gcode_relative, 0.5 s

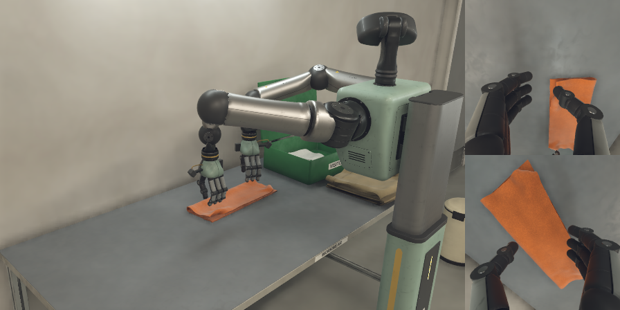R 574 45 111, 0 1 -100, -90 44 0, 82, tips 0 -51 145, 23 50 147, 0 49 147, -23 50 147. L 490 335 123, -1 0 -100, 100 -7 -1, 35, tips 0 27 144, 23 -25 147, 0 -26 147, -23 -25 147. Base. Camera -589 1351 814, 65 -68 -34, -72 -70 2

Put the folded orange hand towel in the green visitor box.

T1 G91 G1 X5.9 Y22.7 Z-8.9 A0.3 B0.2 C-19.2 S75.0
T1 M100 (thumb) 0.0 6.5 0.3
T1 M100 (index) 0.0 -2.7 -0.1
T1 M100 (middle) 0.0 -4.3 -0.1
T1 M100 (ring) 0.0 -2.8 -0.1
T2 G91 G1 X0.0 Y0.0 Z0.0 A0.0 B0.0 C0.0 S35.1
